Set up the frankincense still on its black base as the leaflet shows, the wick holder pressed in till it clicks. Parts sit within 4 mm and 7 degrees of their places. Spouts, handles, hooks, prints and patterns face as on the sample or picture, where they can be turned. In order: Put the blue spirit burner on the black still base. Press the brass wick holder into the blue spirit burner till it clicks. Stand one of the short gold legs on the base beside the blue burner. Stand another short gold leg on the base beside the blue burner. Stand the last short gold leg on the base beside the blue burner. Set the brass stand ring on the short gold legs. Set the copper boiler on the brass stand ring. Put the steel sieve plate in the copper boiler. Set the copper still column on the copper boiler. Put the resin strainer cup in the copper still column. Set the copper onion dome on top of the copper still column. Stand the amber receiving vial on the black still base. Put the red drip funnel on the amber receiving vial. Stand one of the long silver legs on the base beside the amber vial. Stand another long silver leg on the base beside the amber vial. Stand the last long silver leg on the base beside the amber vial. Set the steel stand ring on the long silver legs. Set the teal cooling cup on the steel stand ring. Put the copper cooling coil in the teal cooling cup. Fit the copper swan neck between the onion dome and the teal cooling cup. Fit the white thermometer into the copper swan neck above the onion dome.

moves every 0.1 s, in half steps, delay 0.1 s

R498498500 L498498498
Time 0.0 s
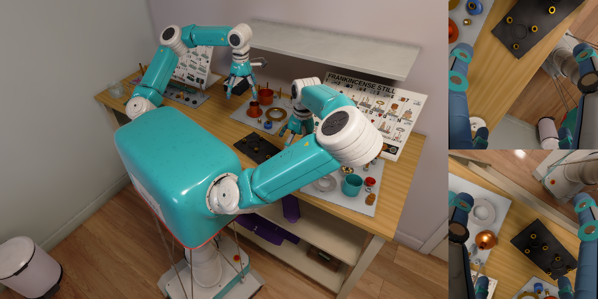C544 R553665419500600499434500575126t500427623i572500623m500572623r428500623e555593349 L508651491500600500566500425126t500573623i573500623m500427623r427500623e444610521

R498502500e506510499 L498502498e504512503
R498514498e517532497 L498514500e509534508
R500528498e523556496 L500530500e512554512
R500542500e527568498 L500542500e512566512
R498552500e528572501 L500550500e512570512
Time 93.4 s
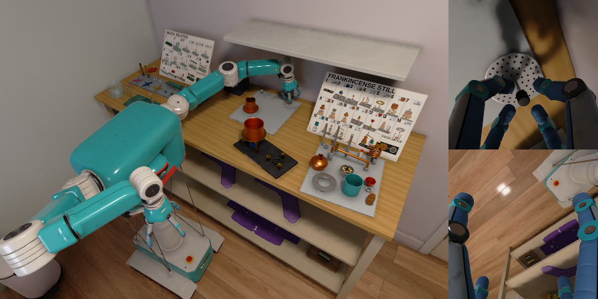C544 R439692363499600500548501588126t500427623i572500623m500572623r428500623e380639322 L578721573524596513529480593031t500524623i521500623m500479623r479500623e494671559

Li498500501m500503501r503500501
Lt500495500i496500500m500504500r504500500
Lt500494499i496500500m500505500r505500500
Lt500494500i495500500m500505500r505500500
Lt500495500i496500500m500505500r505500500
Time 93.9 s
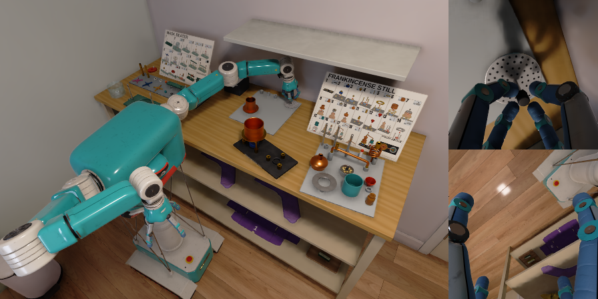C544 R439692363499600500548501588126t500427623i572500623m500572623r428500623e380639322 L578720573524596513529480593019t500517623i516500623m500485623r484500623e494671559

Lt500495500i495500500m500505500r505500500
Lt500495500i495500500m500505500r505500500
Lt500499499i498500499m500502499r502500499
Lt500495497i493500496m500508496r508500496
Lt500491494i488500492m500513492r513500492
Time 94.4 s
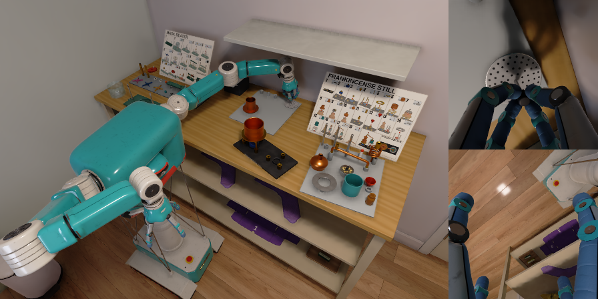C544 R439692363499600500548501588126t500427623i572500623m500572623r428500623e380639322 L578720573524596513529480593010t500513624i512500624m500489624r488500624e494671559

Lt500489494i485500491m500515491r515500491
L498490500i486500492
L498476500500502500500
L491460492500506500500t500491495
L479450478500512502500
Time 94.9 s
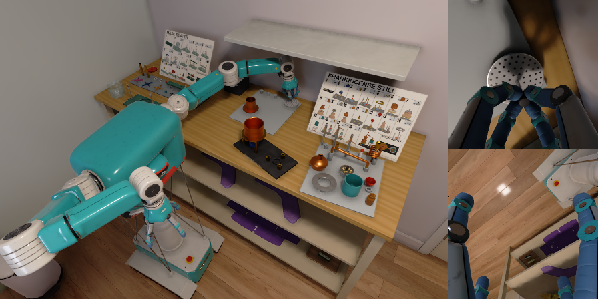C544 R439692363499600500548501588126t500427623i572500623m500572623r428500623e380639322 L578718573523596513531480593008t500511623i511500622m500490623r490500623e494670559

L464450460499516504500
L449458441499518504500
L437470427499522504500
L430480419499524504500
L431484417499522504500
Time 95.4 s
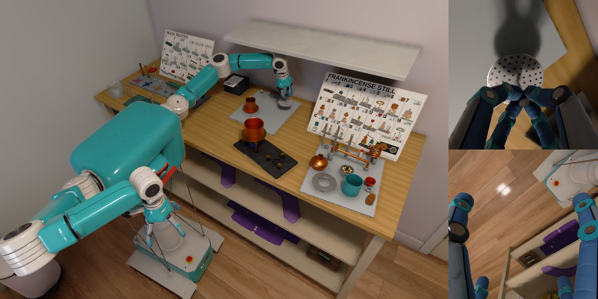C544 R439692363499600500548501588126t500427623i572500623m500572623r428500623e380639322 L566707558522597509547481586008t500511623i511500622m500490623r490500623e485663566

L433480418499522504500
L435468418499524504500
L438452425499524504500
L443440430499524504500
L445436430499524504500
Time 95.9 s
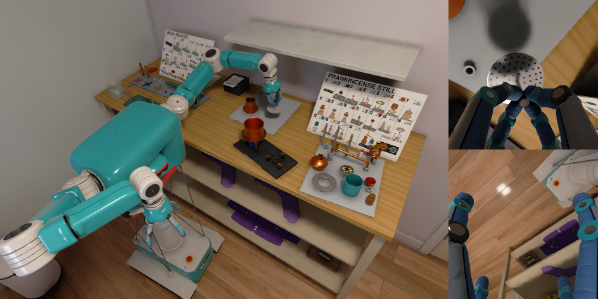C544 R439692363499600500548501588126t500427623i572500623m500572623r428500623e380639322 L549699536521598504565483574008t500511623i511500622m500490623r490500623e477658571

L445438428499524504500
L445440428497522504500
L445448426497522504500
L448460424500522502500e524494480
L450474425500520502500e524492478
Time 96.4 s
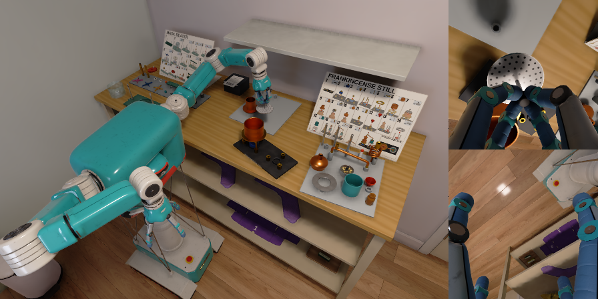C544 R439692363499600500548501588126t500427623i572500623m500572623r428500623e380639322 L534684515519598499580486559008t500511623i511500622m500490623r490500623e480656568

L452486425498520502500
L457498430498516502500
L464508437498512502500
L470510448500508502500
L479508466
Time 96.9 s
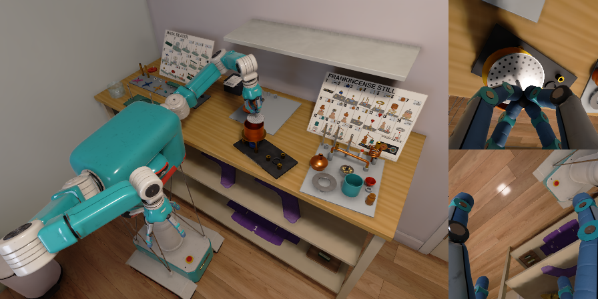C544 R439692363499600500548501588126t500427623i572500623m500572623r428500623e380639322 L522684496517598495588487546008t500511623i511500622m500490623r490500623e487656562

L489504482
hold
L498498500
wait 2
L498504502494500497500
L498510502491500494500
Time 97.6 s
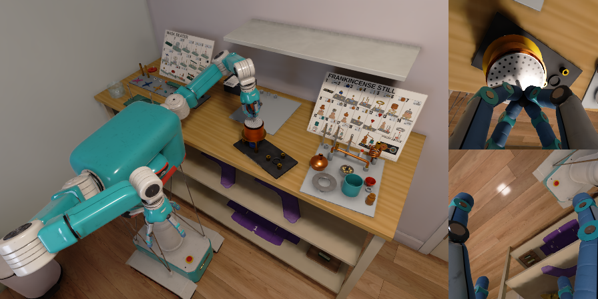C544 R439692363499600500548501588126t500427623i572500623m500572623r428500623e380639322 L521685492517599496588487545008t500511623i511500622m500490623r490500623e490656559

L497520504
L500530502498500498500
L500538500
L498540500
L498536500
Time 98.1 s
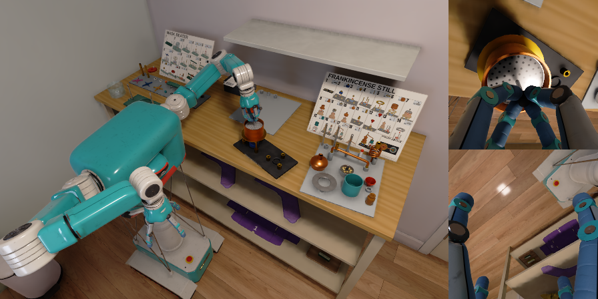C544 R439692363499600500548501588126t500427623i572500623m500572623r428500623e380639322 L521692492519598492588486546008t500511623i511500622m500490623r490500623e487657563

L500528500
L500518502
L498512502
hold
hold
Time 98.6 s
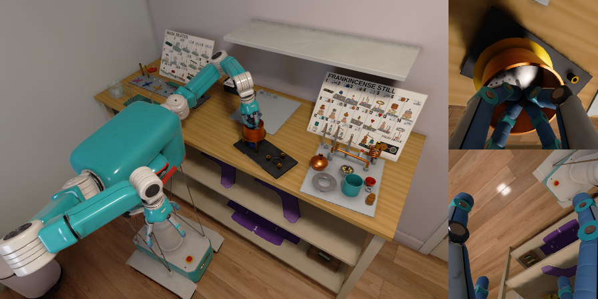C544 R439692363499600500548501588126t500427623i572500623m500572623r428500623e380639322 L521699493520598492588486546008t500511623i511500622m500490623r490500623e486659564

hold
Lt500495498i493500497m500508496r507500496
Lt500501500i499500500m500501500r501500500
L500498500t500502500i502500500m500498500r499500500
Lt500503500i503500500m500497500r497500500
Lt500503500i504500500m500496500r496500500
L498496502t500507500i508500500m500490500r491500500
L498484502m500492500
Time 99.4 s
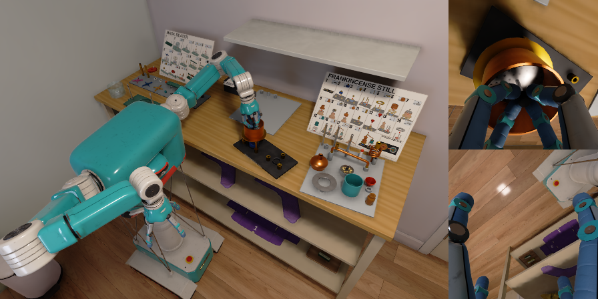C544 R439692363499600500548501588126t500427623i572500623m500572623r428500623e380639322 L521700492519598492588486546014t500514623i514500623m500487623r487500623e486659564

L500470502
L499458508500500502500t500502500m500497500
L501450520501500504500
L502452549503500505500
L502466573503500505500
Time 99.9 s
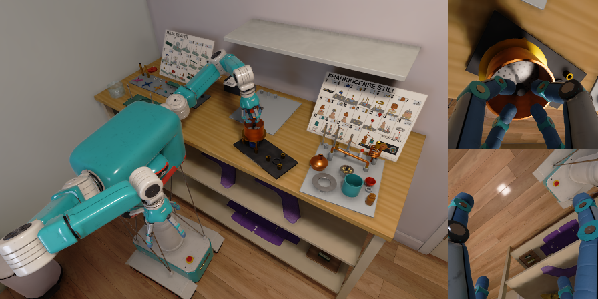C544 R439692363499600500548501588126t500427623i572500623m500572623r428500623e380639322 L521691495518598492588488546028t500521623i521500623m500479623r479500623e485657564

L501486591503500507500
L500508597503500507500
L500526597503500507500
L498538595505500509500
L498540595505500509500e439492524
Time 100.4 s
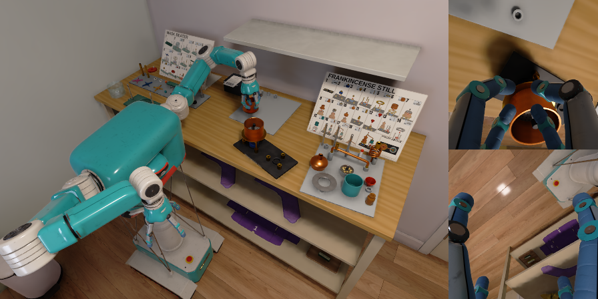C544 R439692363499600500548501588126t500427623i572500623m500572623r428500623e380639322 L521690518512599495589492546028t500521623i521500623m500479623r479500623e469653574

L500538595503500507500
L502538596503500507500
L502538596505500507500
L502538596505500507500
L503536594505500507500
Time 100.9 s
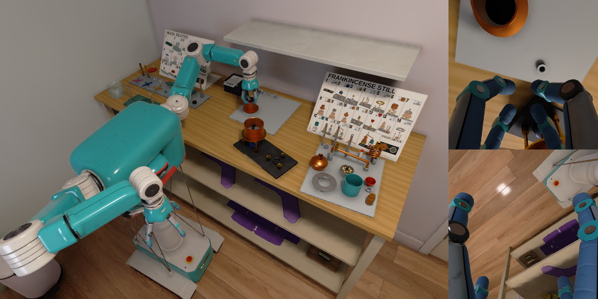C544 R439692363499600500548501588126t500427623i572500623m500572623r428500623e380639322 L521702545504600498589497545028t500521623i521500623m500479623r479500623e455651579

L500532583503500505500
L499528567503500505500e491504505
L500520549502500502500
L501510531
L499504516
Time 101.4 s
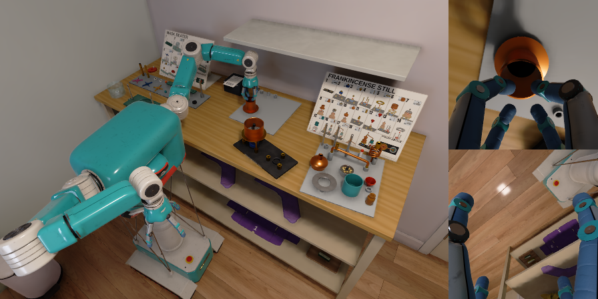C544 R439692363499600500548501588126t500427623i572500623m500572623r428500623e380639322 L521711565499600500589500545028t500521623i521500623m500479623r479500623e451650580

hold
L498498500
hold
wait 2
L500498500t500509500i509500500m500491500r492500500
L502500502t500517500i517500500m500483500r483500500
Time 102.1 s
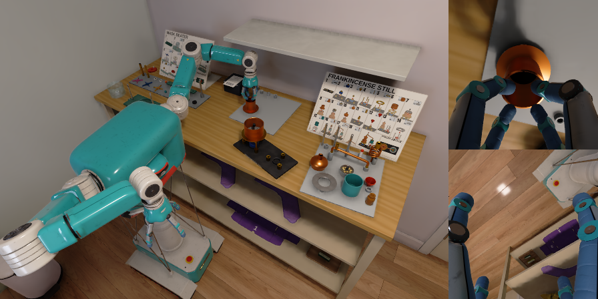C544 R439692363499600500548501588126t500427623i572500623m500572623r428500623e380639322 L521711567500600501589500545028t500521623i521500623m500479623r479500623e451650580

L502508502t500519500i519500500m500481500r481500500
L500516500
L498520500i508500500
L498520500
L498516502
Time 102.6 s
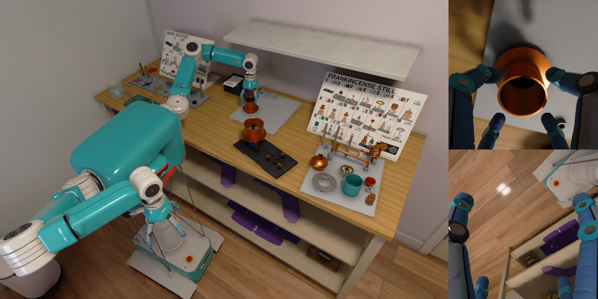C544 R439692363499600500548501588126t500427623i572500623m500572623r428500623e380639322 L521715567500600501589500545067t500541623i540500623m500460623r460500623e451650580

L500510502
L500504500
hold
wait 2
Lt500492500i492500500m500508500r508500500
Lt500488500i488500500m500512500r512500500
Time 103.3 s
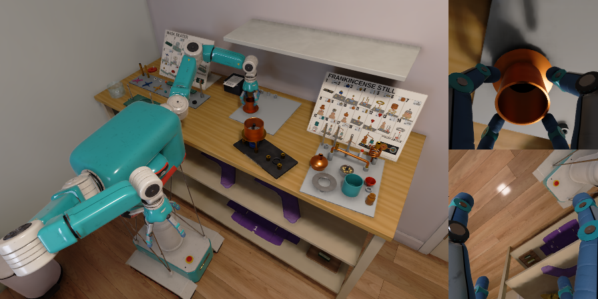C544 R439692363499600500548501588126t500427623i572500623m500572623r428500623e380639322 L521718567500600501589500545068t500541623i541500623m500459623r459500623e452651580

Lt500488500i488500500m500512500r512500500
Lt500488500i488500500m500512500r512500500
Lt500498499i496500499m500504499r503500499
Lt500494497i490500496m500511496r510500496
Lt500489495i483500493m500517493r516500493
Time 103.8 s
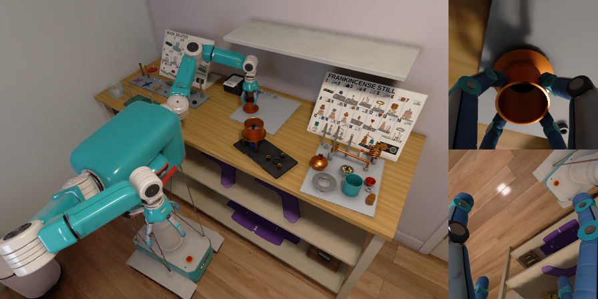C544 R439692363499600500548501588126t500427623i572500623m500572623r428500623e380639322 L521718567500600501589500545051t500532624i533500624m500467624r468500624e452651580

Lt500488496i482500494m500518494r517500494
L498490500
L498476500i483500495
L493460491
L486448475
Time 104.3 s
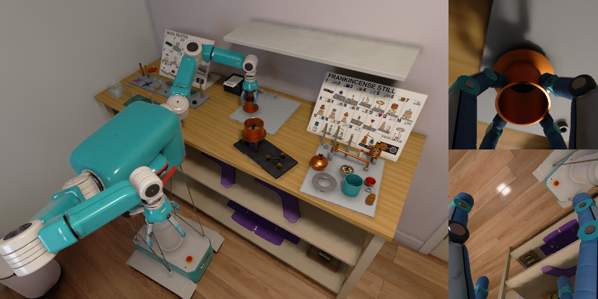C544 R439692363499600500548501588126t500427623i572500623m500572623r428500623e380639322 L521716567499600501589500545050t500532623i532500623m500468623r469500623e451650580

L475442453
L466444434e483498503
L461450420e487502504
L458458414
L454466411500500500500
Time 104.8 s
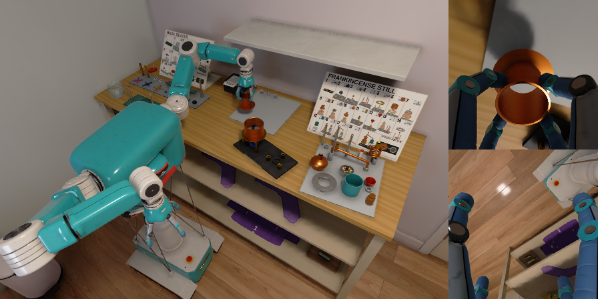C544 R439692363499600500548501588126t500427623i572500623m500572623r428500623e380639322 L514702553500600501589500545050t500532623i532500623m500468623r469500623e448649580

L454470409
L457472408
L459476406
L461474404
L465466407
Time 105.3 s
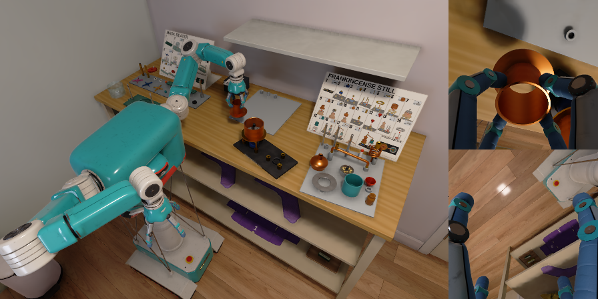C544 R439692363499600500548501588126t500427623i572500623m500572623r428500623e380639322 L503695527501600501589499545050t500532623i532500623m500468623r469500623e453649579

L470458410
L476452415
L489452423500500500500e607522443
L505458434e591512438
L521468447
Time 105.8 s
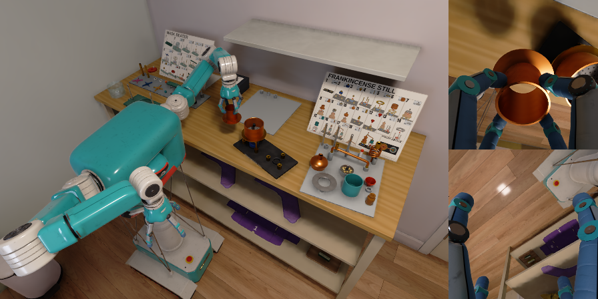C544 R439692363499600500548501588126t500427623i572500623m500572623r428500623e380639322 L496684503501600501589499545050t500532623i532500623m500468623r469500623e478655569

L535478459
L549488472
L564496482e525504472
L569504489e515500480
L568508495e509494485
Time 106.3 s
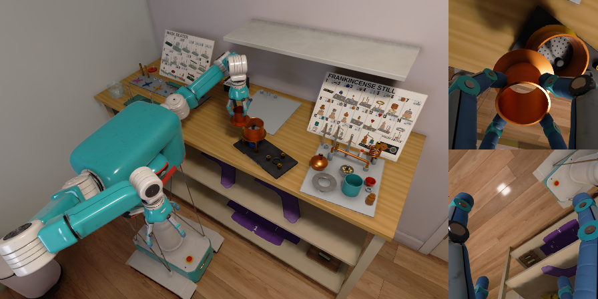C544 R439692363499600500548501588126t500427623i572500623m500572623r428500623e380639322 L507680493500600501589499545050t500532623i532500623m500468623r469500623e493656556

L555508501e506496491
L538504502e505502495
L520502503e503500496
hold
hold
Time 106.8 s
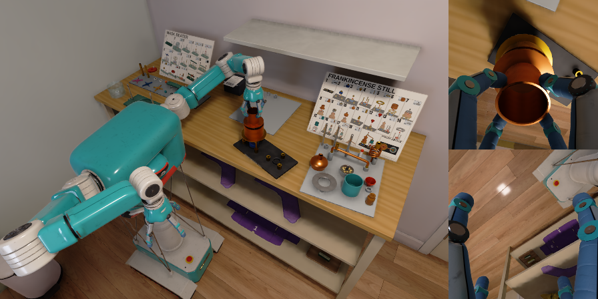C544 R439692363499600500548501588126t500427623i572500623m500572623r428500623e380639322 L521682492500600501589499545050t500532623i532500623m500468623r469500623e494656553

hold
hold
hold
L500500500
L500502500
L498506500
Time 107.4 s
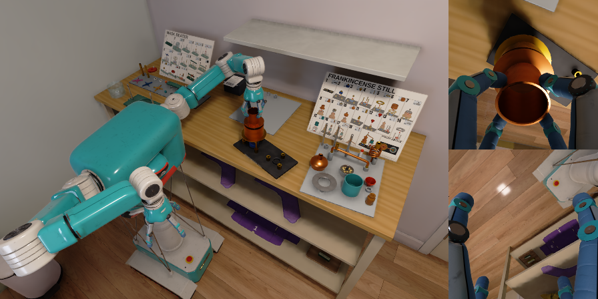C544 R439692363499600500548501588126t500427623i572500623m500572623r428500623e380639322 L521682492501600501589499545050t500532623i532500623m500468623r469500623e494656553

L498508500
L498508500m501517494
L498508502
L498506502m501517494r515500495
Lm501517494
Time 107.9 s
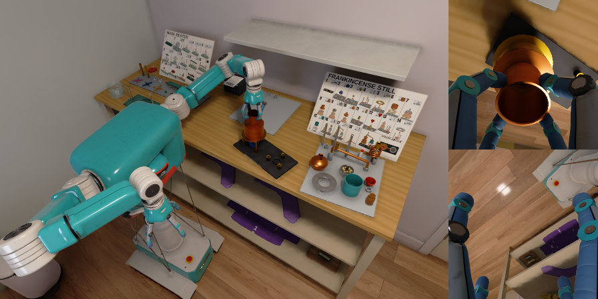C544 R439692363499600500548501588126t500427623i572500623m500572623r428500623e380639322 L521685492501600501589499545050t500532623i532500623m500468623r469500623e494657554

L500496500m501517494
Lm501517494
Lm501517494
Lm501517494
Lt500488496m501517494
Lm501517494
Lt500493498i490500498m501509498r509500498
Lt500499500i499500500m500501500r501500500
L498496502t500502500i501500500m500499500r499500500
Lt500503500i503500500m500498500r497500500
Lt500504500i503500500m500497500r497500500
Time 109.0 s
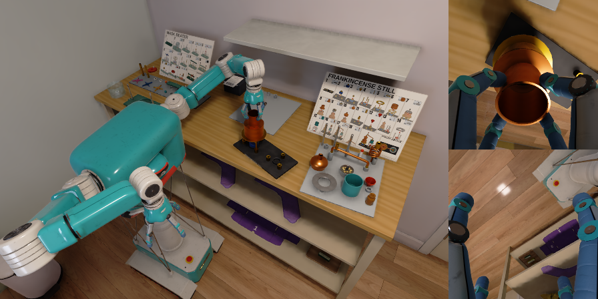C544 R439692363499600500548501588126t500427623i572500623m500572623r428500623e380639322 L521685492500600501589499545053t500533623i534500623m500466623r467500623e494657554

Lt500507500i507500500m500493500r493500500
L498494500t500512500i512500500m500488500r488500500
L498488500
L500488500
L500492502
